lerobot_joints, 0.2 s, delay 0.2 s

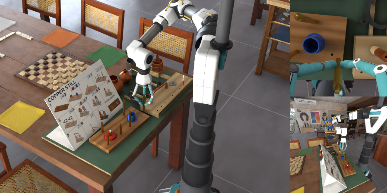R joints 75 58 -104 119 -111 70 23, 344 -197 117, -1 1 -100, -73 -68 0, 8, tips 0 -11 199, 8 4 200, -9 5 199. Torso joints 480. Base. Camera -121 1396 1496, 22 -75 -63, -96 -28 0
{"j1.pos": 74.5, "j2.pos": 57.9, "j3.pos": -104.5, "j4.pos": 118.8, "j5.pos": -111.4, "j6.pos": 70.4, "j7.pos": 22.9, "grip.pos": 4, "thumb_x.pos": 0.0, "thumb_y.pos": -11.0, "thumb_z.pos": 199.0, "index_x.pos": 7.7, "index_y.pos": 4.5, "index_z.pos": 199.5, "middle_x.pos": -9.3, "middle_y.pos": 5.0, "middle_z.pos": 199.5, "t1.pos": 479.8, "forward.pos": 0.0, "left.pos": 0.0, "turn_left.pos": 0.0}

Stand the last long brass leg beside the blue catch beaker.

{"j1.pos": 72.5, "j2.pos": 54.3, "j3.pos": -104.4, "j4.pos": 116.1, "j5.pos": -113.0, "j6.pos": 69.1, "j7.pos": 24.4, "grip.pos": 0, "thumb_x.pos": 0.0, "thumb_y.pos": -5.3, "thumb_z.pos": 197.3, "index_x.pos": -2.1, "index_y.pos": -0.8, "index_z.pos": 195.6, "middle_x.pos": -0.2, "middle_y.pos": 0.3, "middle_z.pos": 196.3, "t1.pos": 479.8, "forward.pos": 0.0, "left.pos": 0.1, "turn_left.pos": 0.0}
